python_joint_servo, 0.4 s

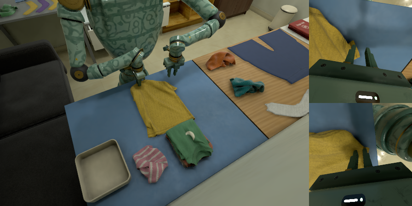R joints 32 22 -81 119 74 -124 40, 228 -46 15, 1 0 -100, -100 1 -1, 15. L joints 58 43 -89 127 87 -104 111, 299 149 74, -1 -1 -100, 10 99 -2, 28. Torso joints 383. Base. Camera 843 -261 746, -49 27 -83, 45 89 2
right.servo_j([0.562, 0.386, -1.411, 2.075, 1.290, -2.169, 0.696])
right.gripper.move(0.015)
left.servo_j([1.010, 0.757, -1.547, 2.215, 1.522, -1.819, 1.941])
left.gripper.move(0.028)
torso.move(0.383)
base.move(0.000, 0.000, 0.000)

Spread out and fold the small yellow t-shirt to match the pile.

right.servo_j([0.560, 0.387, -1.411, 2.072, 1.286, -2.164, 0.691])
left.servo_j([1.012, 0.719, -1.543, 2.178, 1.523, -1.823, 2.218])
